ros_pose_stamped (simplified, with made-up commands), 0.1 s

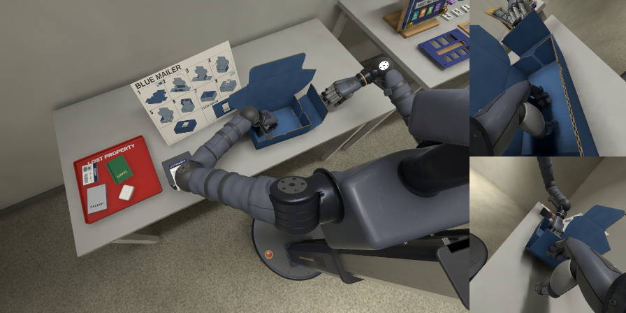R 469 -179 93, -3 34 -94, -9 94 34, 64, tips 15 8 124, 21 85 125, 4 90 125, -12 91 122, -28 95 107. L 456 110 18, 0 0 -100, -35 94 0, 39, tips 15 -20 124, 22 -73 125, 4 -73 125, -13 -74 121, -27 -76 109. Base. Camera 21 371 880, 37 -9 -92, -25 -97 -1
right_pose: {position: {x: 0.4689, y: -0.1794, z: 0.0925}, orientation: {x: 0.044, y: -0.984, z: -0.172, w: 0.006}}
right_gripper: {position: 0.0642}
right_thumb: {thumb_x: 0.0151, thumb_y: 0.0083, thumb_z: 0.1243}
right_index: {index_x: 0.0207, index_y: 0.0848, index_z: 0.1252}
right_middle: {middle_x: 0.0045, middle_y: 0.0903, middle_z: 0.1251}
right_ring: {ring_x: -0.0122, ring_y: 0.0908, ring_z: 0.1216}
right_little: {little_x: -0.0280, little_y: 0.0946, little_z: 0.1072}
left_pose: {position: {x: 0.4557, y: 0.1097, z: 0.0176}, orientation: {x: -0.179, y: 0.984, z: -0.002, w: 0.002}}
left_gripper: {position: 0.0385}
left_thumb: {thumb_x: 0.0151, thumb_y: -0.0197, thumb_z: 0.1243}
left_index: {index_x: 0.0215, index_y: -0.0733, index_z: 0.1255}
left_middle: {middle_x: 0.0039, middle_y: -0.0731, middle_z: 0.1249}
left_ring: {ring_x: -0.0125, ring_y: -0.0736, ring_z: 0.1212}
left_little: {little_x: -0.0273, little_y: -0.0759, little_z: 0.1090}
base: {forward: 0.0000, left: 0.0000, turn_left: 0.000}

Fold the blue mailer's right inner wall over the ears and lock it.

right_pose: {position: {x: 0.4642, y: -0.1360, z: 0.1053}, orientation: {x: 0.045, y: -0.977, z: -0.209, w: 0.009}}
right_gripper: {position: 0.0444}
right_thumb: {thumb_x: 0.0153, thumb_y: 0.0183, thumb_z: 0.1243}
right_index: {index_x: 0.0207, index_y: 0.0763, index_z: 0.1252}
right_middle: {middle_x: 0.0044, middle_y: 0.0782, middle_z: 0.1251}
right_ring: {ring_x: -0.0122, ring_y: 0.0787, ring_z: 0.1216}
right_little: {little_x: -0.0275, little_y: 0.0830, little_z: 0.1089}
left_pose: {position: {x: 0.4540, y: 0.1104, z: 0.0137}, orientation: {x: -0.179, y: 0.984, z: -0.002, w: 0.000}}
left_gripper: {position: 0.0380}
left_thumb: {thumb_x: 0.0170, thumb_y: -0.0206, thumb_z: 0.1243}
left_index: {index_x: 0.0215, index_y: -0.0727, index_z: 0.1255}
left_middle: {middle_x: 0.0039, middle_y: -0.0733, middle_z: 0.1249}
left_little: {little_x: -0.0273, little_y: -0.0757, little_z: 0.1090}
